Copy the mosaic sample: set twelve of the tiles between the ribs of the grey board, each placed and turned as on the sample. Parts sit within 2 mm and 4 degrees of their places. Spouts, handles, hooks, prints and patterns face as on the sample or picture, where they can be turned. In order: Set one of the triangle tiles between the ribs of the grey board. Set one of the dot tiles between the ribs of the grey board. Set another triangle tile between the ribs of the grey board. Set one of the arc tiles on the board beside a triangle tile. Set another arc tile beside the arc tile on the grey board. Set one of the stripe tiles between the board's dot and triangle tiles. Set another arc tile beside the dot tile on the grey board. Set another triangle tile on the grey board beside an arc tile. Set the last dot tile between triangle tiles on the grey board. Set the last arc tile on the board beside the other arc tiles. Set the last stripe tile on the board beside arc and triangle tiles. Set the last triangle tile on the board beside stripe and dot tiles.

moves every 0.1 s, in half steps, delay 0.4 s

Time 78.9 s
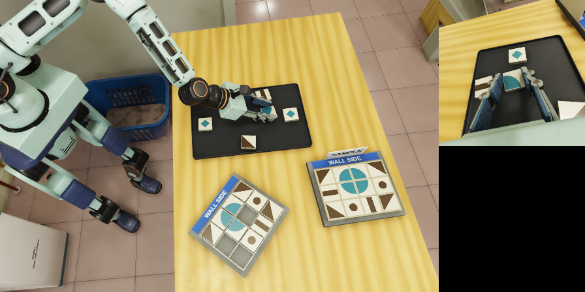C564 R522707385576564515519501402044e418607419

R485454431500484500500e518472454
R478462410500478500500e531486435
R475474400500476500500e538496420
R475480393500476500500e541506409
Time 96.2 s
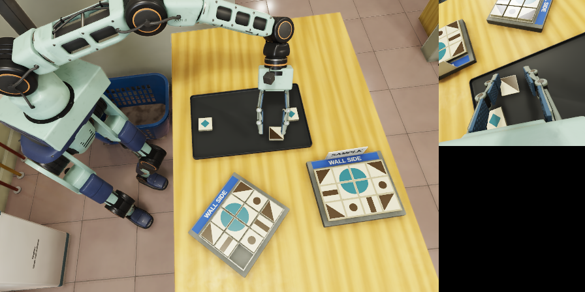C564 R524700366495577436400500508055e449610394

hold
hold
hold
R502510499
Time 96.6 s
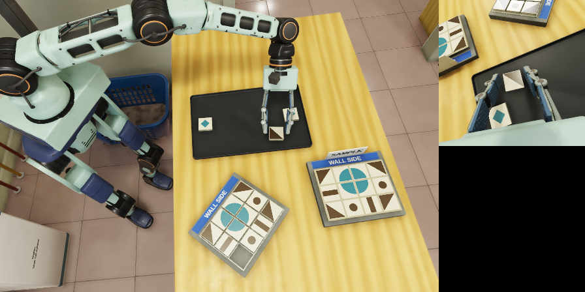C564 R528703367495577436400500508055e451618395

R503518496
R501516497
R502506499
R500502500
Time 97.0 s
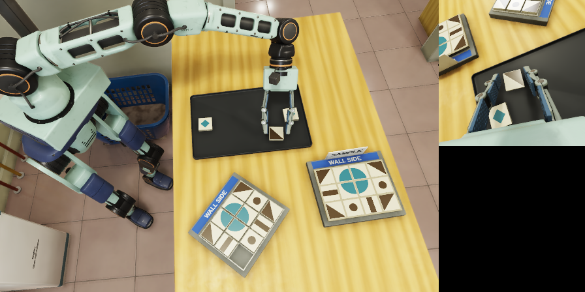C564 R528703368495577436400500508055e451619395

R500502500
hold
hold
R500500500500500500481
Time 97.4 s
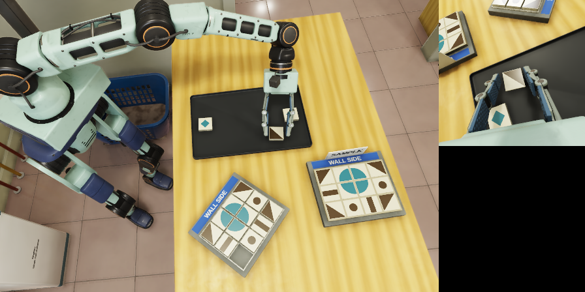C564 R528706367495577436400500508055e451622395

hold
hold
hold
hold
hold
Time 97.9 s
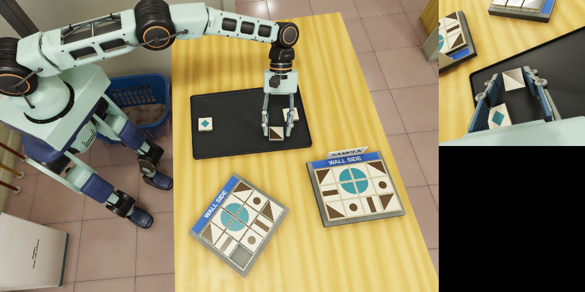C564 R528706367495577436400500508052e451622395

R500498500
R500490500
R498478496
R493464479500494500500
R485454456500486500500
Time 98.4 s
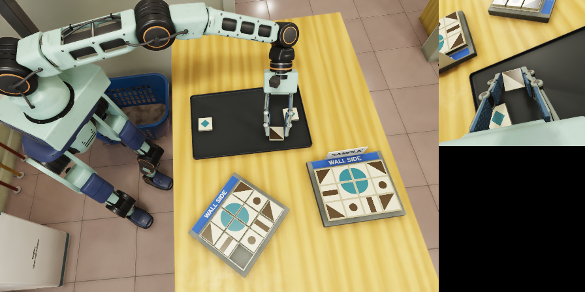C564 R528706367495577436400500508044e451622395

R474456428500478500500
R468466408500472500500
R462476398501470502500
R461482396501470502500e463412461
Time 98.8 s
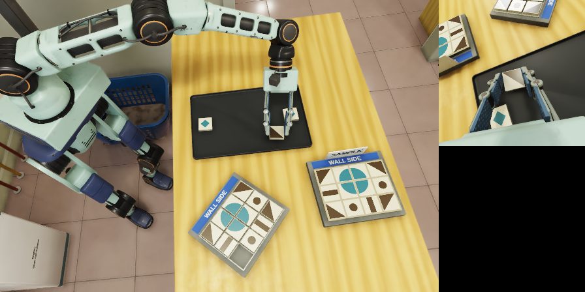C564 R528702365496577436400500506044e451615394

R459486397501470502500
R459490397500470500500
R462494398500470500500
R463494395500468500500
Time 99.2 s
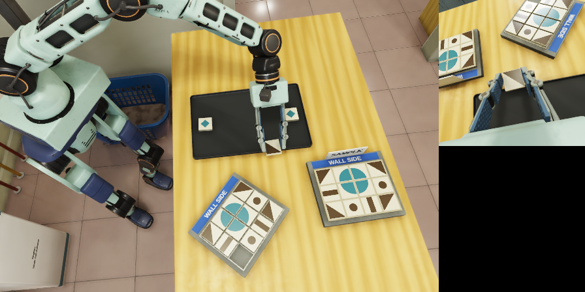C564 R521694347510577437401501486044e444589386

R464496397500468500500
R465500403500470500500
R474502428500478500500
R482500451500486500500
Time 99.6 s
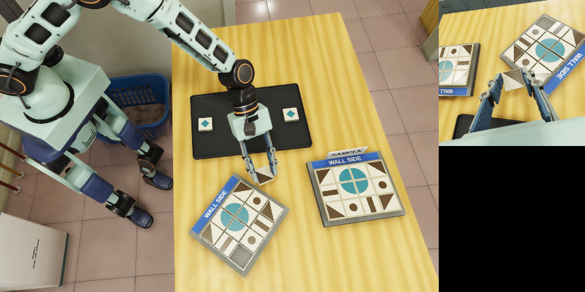C564 R513692324524577441407501463044e436576377

R483502461499488503500e503506496
R484506463499490503500e486492446
R485504460500488500500e471482406
R484502450501484497500e459482383
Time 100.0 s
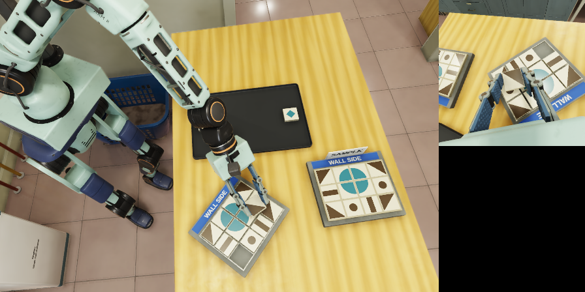C564 R506692305536577447416501445044e433571372

R481504437501480497500e447490367
R479508429502476499500e441500368
R478512430502476499500e439512376
R479520436500478500500e440522387
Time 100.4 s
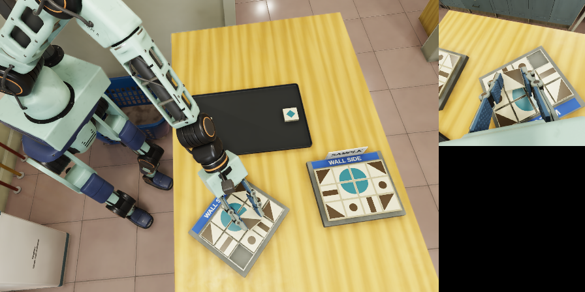C564 R502693296539577450421500438044e431570363

R487520455499486498500e456522419
R492516477501492497500
R496512493
hold
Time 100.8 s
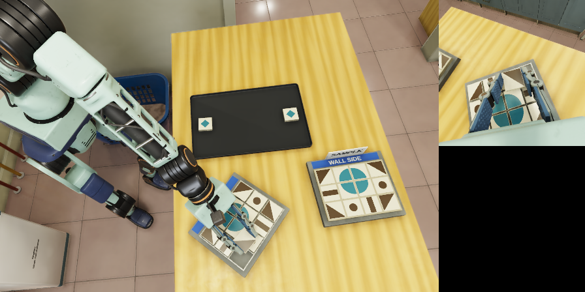C564 R497695280547577458433501426044e419570336

hold
R500500500498500501500
hold
hold
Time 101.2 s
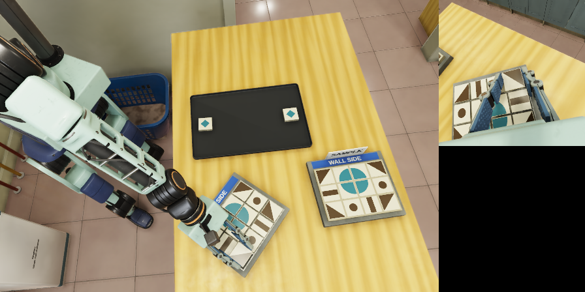C564 R495698274551577462439502421044e412574323

R501512497
R501520497
R502518499
R500510500
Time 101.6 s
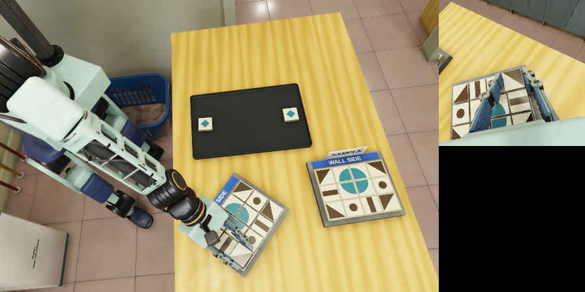C564 R495699274551577461439501421044e412574323

hold
hold
hold
hold
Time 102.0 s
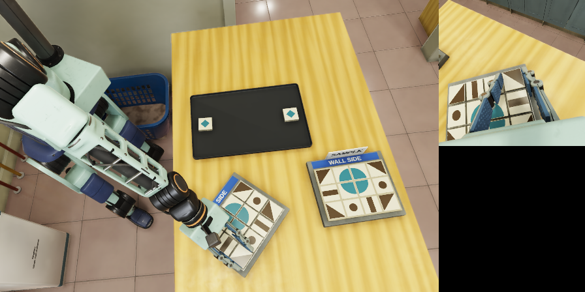C564 R495702273551577461439501421044e413577322

R500502500498500501511
hold
R500502500500500500500
hold
hold
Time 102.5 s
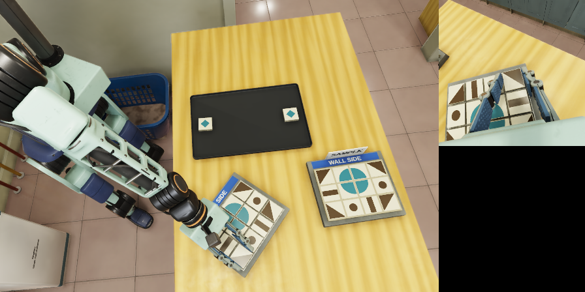C564 R495702273551577461439501421044e413577321

hold
R501492502
R498480501
R496458502
